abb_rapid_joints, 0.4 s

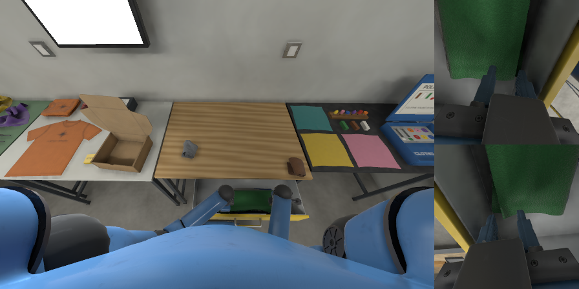R joints 22 -20 106 -9 -85 -111, 272 -331 715, -6 -15 -99, 100 0 -6, 34. L joints -52 -4 91 2 -89 -39, 272 -40 711, -6 0 -100, -100 0 6, 34. Torso joints 688. Base. Head 0 56. Camera 101 0 1601, 56 0 -83, 0 -100 0
T_ROB_R: MoveAbsJ [21.7,-20.4,105.6,-9.4,-85.3,-111.2], vmax, fine, tool0;
T_ROB_R: g_MoveTo 33.8;
T_ROB_L: MoveAbsJ [-51.5,-3.8,90.9,2.4,-89.3,-38.5], vmax, fine, tool0;
T_ROB_L: g_MoveTo 34.2;
Set_torso [687.5];
Set_base [0.0,0.0,0.0];
Set_head [0.0,56.0];

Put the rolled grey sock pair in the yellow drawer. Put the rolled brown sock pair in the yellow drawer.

T_ROB_R: MoveAbsJ [19.6,-22.8,113.1,-10.6,-86.4,-109.3], vmax, fine, tool0;
T_ROB_R: g_MoveTo 35.9;
T_ROB_L: MoveAbsJ [-52.7,-5.3,98.5,-0.6,-93.1,-37.3], vmax, fine, tool0;
T_ROB_L: g_MoveTo 37.2;
Set_base [0.0,0.1,0.0];
